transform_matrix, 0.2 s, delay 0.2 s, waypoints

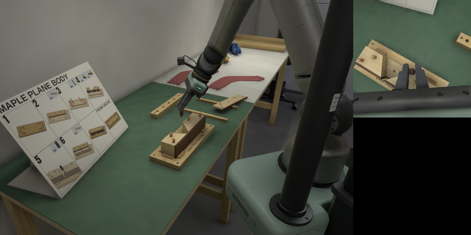R 441 228 935, 12 49 -87, 97 -23 0, 12. Camera -396 527 1365, 83 -28 -47, -32 -95 1
matrix: 0.197 0.973 0.120 0.441 0.842 -0.231 0.487 0.228 0.502 0.005 -0.865 0.935; gripper: 0.012

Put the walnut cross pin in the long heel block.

matrix: 0.151 0.984 0.090 0.384 0.851 -0.176 0.495 0.246 0.503 0.002 -0.865 0.915; gripper: 0.000
